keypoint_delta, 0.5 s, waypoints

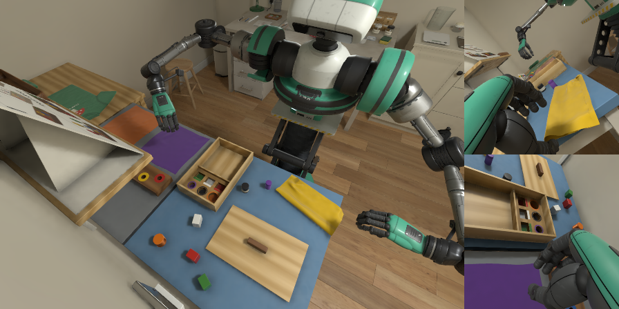R -258 585 647, -1 100 1, 41 1 -91, 21, tips 15 29 125, 21 65 126, 4 65 125, -13 65 122, -28 67 110. L 414 669 253, -45 82 36, 63 58 -52, 49, tips 15 -15 124, 21 -78 126, 4 -79 126, -13 -80 121, -27 -82 110. Base. Camera 1534, -2 77 64, 100 3 0

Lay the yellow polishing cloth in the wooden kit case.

R500500500502500496498500504t500499500i500500500m500500500r500499500l500500500 L498540497485492521491472523t500500500i500500500m500500500r500500500l500500500 B500500500
